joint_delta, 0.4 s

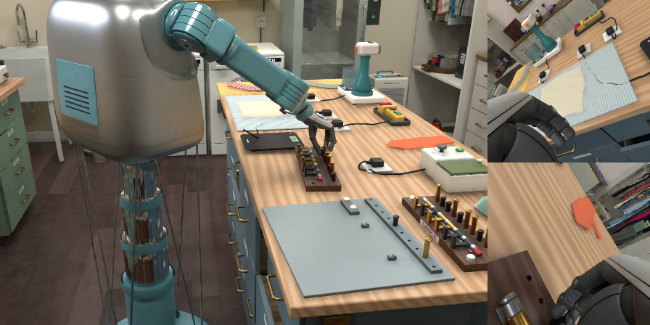R joints 51 27 -71 68 16 -77 78, 551 -284 39, -9 -19 -98, 84 -54 3, 5, tips 14 36 124, 25 54 125, 7 57 125. L joints 91 71 -103 110 -116 45 -144, 482 320 223, 0 0 -100, -97 26 0, 60, tips 15 -9 125, 21 -84 126, 4 -85 125. Torso joints 468. Base. Camera -800 -1141 632, 69 62 -37, 67 -74 0

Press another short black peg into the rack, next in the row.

R513524506553515463493516t501493501i499512501m500509500 L499500500500499499501501t500500500i500500500m500500500 B500500500
